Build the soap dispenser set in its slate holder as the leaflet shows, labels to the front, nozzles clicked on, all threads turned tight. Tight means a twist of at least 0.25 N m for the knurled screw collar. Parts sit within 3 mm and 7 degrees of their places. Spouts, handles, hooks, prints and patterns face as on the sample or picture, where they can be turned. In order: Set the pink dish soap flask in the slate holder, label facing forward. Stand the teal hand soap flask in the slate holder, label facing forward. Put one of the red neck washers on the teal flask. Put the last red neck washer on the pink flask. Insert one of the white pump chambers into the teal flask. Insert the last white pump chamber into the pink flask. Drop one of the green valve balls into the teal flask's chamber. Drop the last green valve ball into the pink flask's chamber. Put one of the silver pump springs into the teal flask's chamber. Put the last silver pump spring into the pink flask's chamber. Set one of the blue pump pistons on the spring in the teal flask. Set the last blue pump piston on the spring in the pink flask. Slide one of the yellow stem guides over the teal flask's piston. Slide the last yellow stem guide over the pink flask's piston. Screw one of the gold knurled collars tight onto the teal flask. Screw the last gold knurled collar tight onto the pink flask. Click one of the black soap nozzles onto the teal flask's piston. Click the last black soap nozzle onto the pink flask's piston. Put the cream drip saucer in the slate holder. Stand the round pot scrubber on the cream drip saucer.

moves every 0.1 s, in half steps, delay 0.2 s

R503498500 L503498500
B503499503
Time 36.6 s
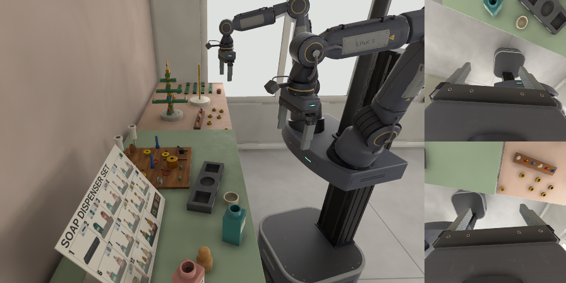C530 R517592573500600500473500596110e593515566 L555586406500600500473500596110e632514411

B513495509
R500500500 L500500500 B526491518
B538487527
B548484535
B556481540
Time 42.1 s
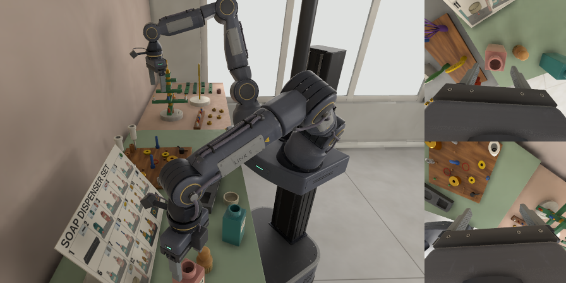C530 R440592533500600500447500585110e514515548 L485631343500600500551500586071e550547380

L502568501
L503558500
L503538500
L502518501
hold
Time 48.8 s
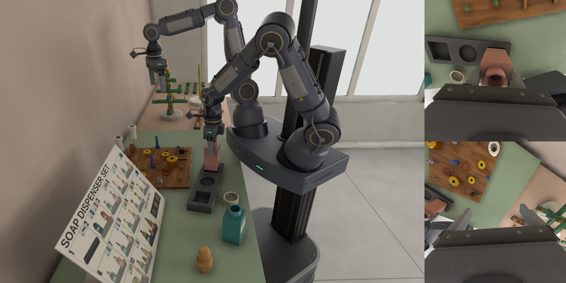C530 R440592533500600500447500585110e514515548 L500638471500600500522500598056e542523435

L501506498
L503508500
L503508500
L503508500
L503506500
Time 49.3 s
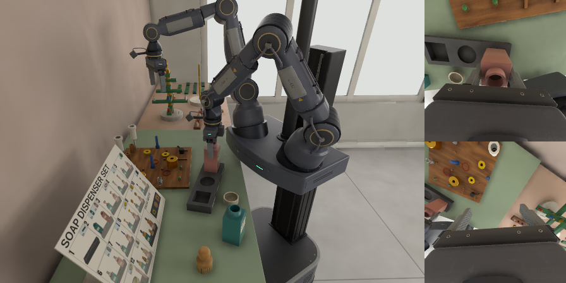C530 R440592533500600500447500585110e514515548 L500640471500600500521500598056e541524436

L503506500
L503508500
L503508500
L503508500
L503508500500500500510
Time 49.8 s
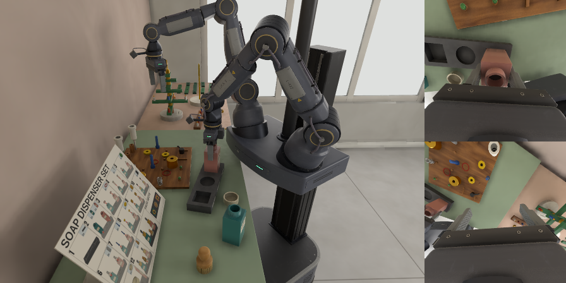C530 R440592533500600500447500585110e514515548 L500643471500600500522500598056e539525437

L503504500500500500509
hold
L502498501
hold
hold
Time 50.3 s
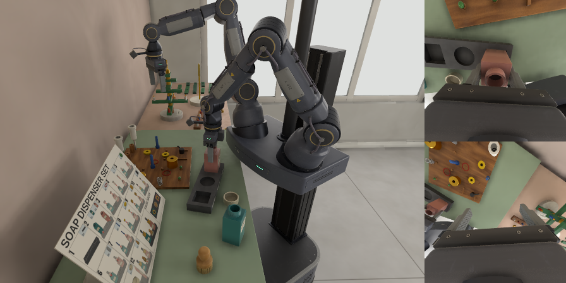C530 R439592533500600500447500585110e514515548 L500645471500600499522501598056e538526437

hold
hold
L504482498
L504460498
L501434498
L502418494
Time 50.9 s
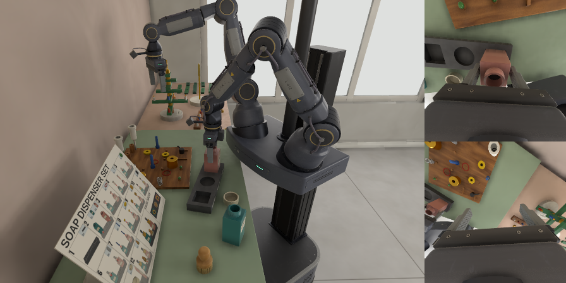C530 R439592533500600500447500585110e514515548 L500644471500600499522501598065e539526437

L509416470500502500500
L514428442500504500506
L520446416501504498500
L524466404501506498500
L522476396500506500500
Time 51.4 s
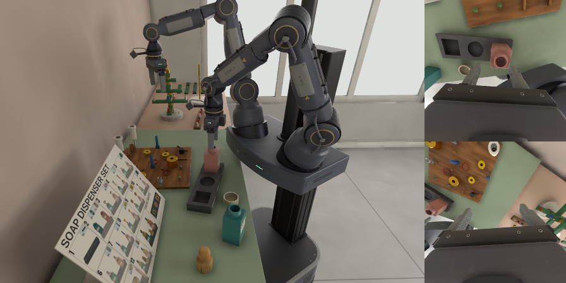C530 R440592533500600500447500585110e514515547 L501627467500600500523501597065e552518428

L525484392500506500500
L525490392500506500500
L525494395500506500500
L523498394497506500500
L523500394497506500500
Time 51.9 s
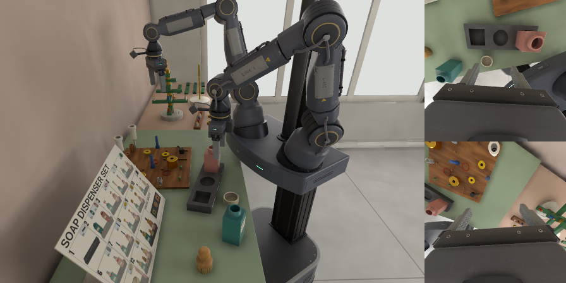C530 R440592533500600500447500585110e514515547 L506619441500600501527499596071e566515414

L522504396500506500500
L523508394500506500500
L523516394500506500500
L524522397497508500500
L521534407498506499500
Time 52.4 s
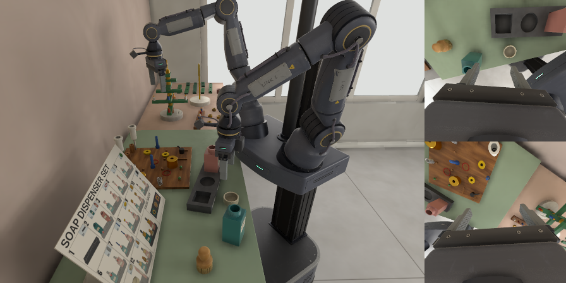C530 R440592533500600500447500585110e514515548 L512620411500600501533499594071e576516407

L518542427500504500500
L512544452
L507536476499502502500
L503520492
hold
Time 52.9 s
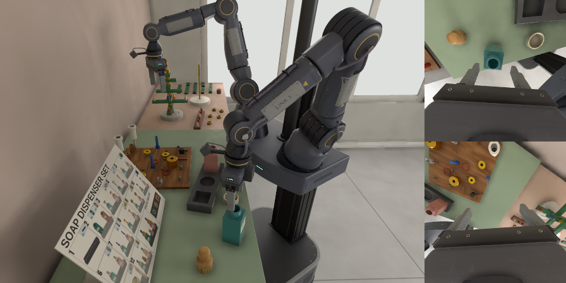C530 R440592533500600500447500585110e514515548 L516628391500600501537499593071e575519400

L502498501
hold
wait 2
L500500503
hold
hold
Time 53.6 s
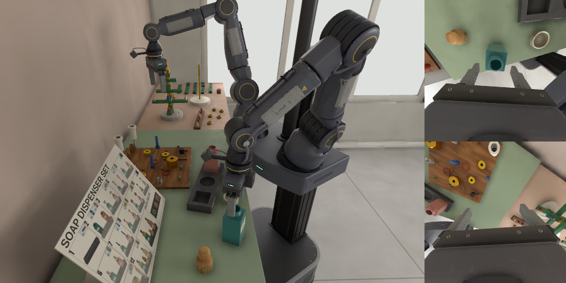C530 R440592533500600500447500585110e514515548 L516631389500600500538500592071e573520399

L502498501
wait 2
L502516501
L502538501
L502558501
L503564500
L503556500
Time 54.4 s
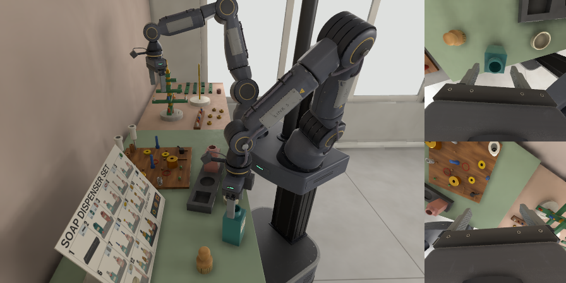C530 R440592533500600500447500585110e514515548 L516635389500600500538500592071e571521398

L503536500
L502518501
hold
hold
L500498500498500499479
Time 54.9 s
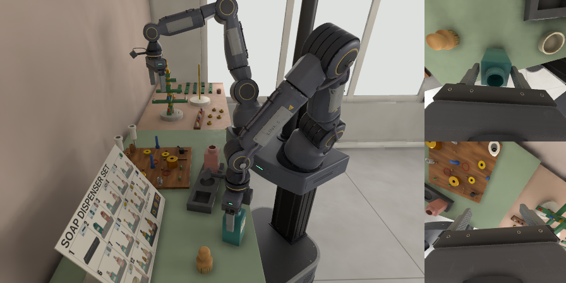C530 R440592533500600500447500585110e514515548 L516647389500600500538500592071e563526395

hold
L503500500500500500500
L503500500
hold
hold
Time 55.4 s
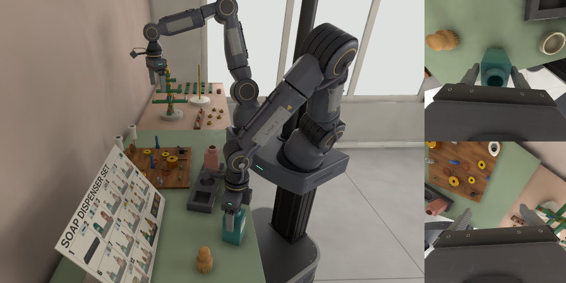C530 R440592533500600500447500585110e514515548 L516647389500600500538500592071e562526395

hold
L502498501500500500493
L502498501500500500504
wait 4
L502482501
L498462506
L488444521499496502500
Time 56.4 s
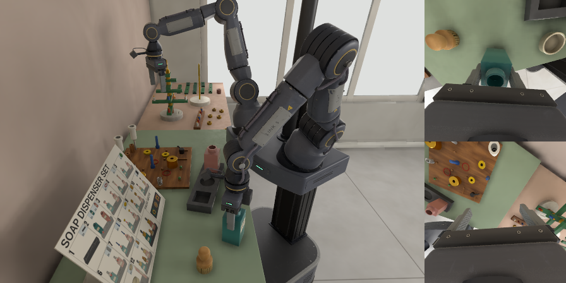C530 R440592533500600500447500585110e514515548 L516647389500600500538500592056e562526395

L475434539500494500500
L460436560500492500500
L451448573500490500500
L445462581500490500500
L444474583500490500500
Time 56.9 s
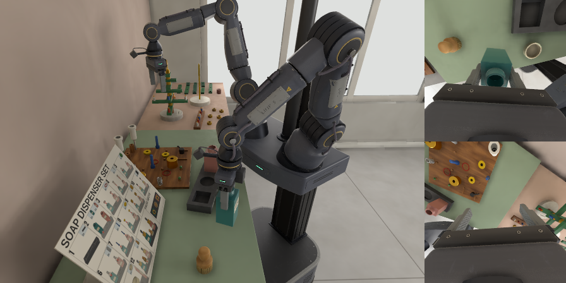C530 R440592533500600500447500585110e514515548 L510633399500600500534500594056e567521401

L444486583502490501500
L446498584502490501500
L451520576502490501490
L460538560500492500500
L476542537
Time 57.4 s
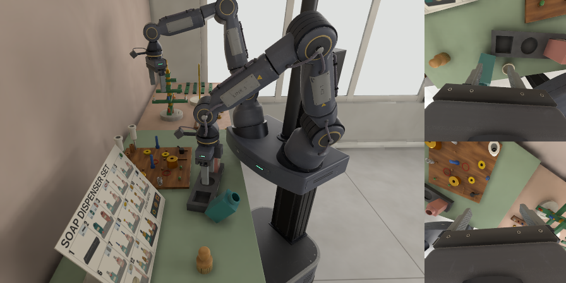C530 R440592533500600500447500585110e514515548 L495629420501600500525500597052e557521409

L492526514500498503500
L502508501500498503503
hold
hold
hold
